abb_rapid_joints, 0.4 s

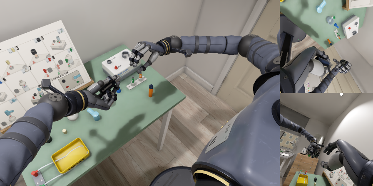R joints 45 53 -59 100 -5 45 87, 482 -73 289, -2 92 -39, 24 38 89, 30, tips 15 24 125, 24 69 125, 6 69 125, -10 40 66, -22 39 60. L joints 110 50 -125 109 165 -35 96, 479 40 304, -2 -99 12, 3 12 99, 12, tips 15 -32 124, 24 -60 125, 6 -58 125, -10 -43 56, -22 -42 51. Torso joints 730. Base. Camera 136 288 786, 41 -45 -80, -73 -68 1
T_ROB_R: MoveAbsJ [45.3,53.2,-58.6,100.1,-5.0,44.7,87.4], vmax, fine, tool0;
T_ROB_R: g_MoveTo 30.2;
T_ROB_R: Set_thumb [15.3,23.9,124.8];
T_ROB_R: Set_index [23.9,69.0,125.3];
T_ROB_R: Set_middle [6.0,69.4,125.3];
T_ROB_R: Set_ring [-10.0,40.4,66.0];
T_ROB_R: Set_little [-21.5,38.8,59.7];
T_ROB_L: MoveAbsJ [110.3,50.2,-124.7,109.2,165.0,-35.2,95.9], vmax, fine, tool0;
T_ROB_L: g_MoveTo 12.0;
T_ROB_L: Set_thumb [15.2,-32.0,124.4];
T_ROB_L: Set_index [23.6,-59.9,125.4];
T_ROB_L: Set_middle [6.4,-58.0,124.8];
T_ROB_L: Set_ring [-10.4,-43.4,55.6];
T_ROB_L: Set_little [-22.0,-41.7,51.0];
Set_torso [729.9];
Set_base [0.0,0.0,0.0];

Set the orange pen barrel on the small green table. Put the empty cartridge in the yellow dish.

T_ROB_R: MoveAbsJ [34.8,43.2,-52.2,103.2,7.2,35.4,82.8], vmax, fine, tool0;
T_ROB_R: g_MoveTo 30.4;
T_ROB_R: Set_thumb [15.4,24.0,124.8];
T_ROB_R: Set_index [23.9,69.6,125.2];
T_ROB_R: Set_ring [-10.0,40.4,65.4];
T_ROB_R: Set_little [-21.3,38.7,59.7];
T_ROB_L: MoveAbsJ [110.4,50.2,-124.7,109.3,165.0,-35.1,96.0], vmax, fine, tool0;
T_ROB_L: g_MoveTo 0.1;
T_ROB_L: Set_thumb [15.0,-46.7,119.6];
T_ROB_L: Set_index [21.8,-52.0,122.4];
T_ROB_L: Set_middle [6.1,-48.6,120.6];
T_ROB_L: Set_ring [-10.6,-43.7,55.3];
T_ROB_L: Set_little [-21.5,-41.5,51.2];
